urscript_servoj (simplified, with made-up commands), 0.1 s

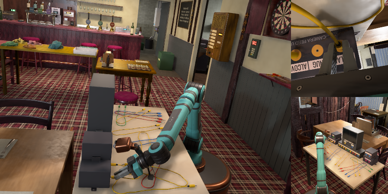R joints -47 28 85 -63 51 92, 811 590 45, 81 -14 -57, 17 99 0, 12. Camera 1056 1527 767, -32 -89 -32, -95 30 12
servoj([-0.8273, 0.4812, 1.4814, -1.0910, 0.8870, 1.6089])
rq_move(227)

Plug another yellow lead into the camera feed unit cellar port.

servoj([-0.8242, 0.4888, 1.4774, -1.1225, 0.8875, 1.6317])
rq_move(255)
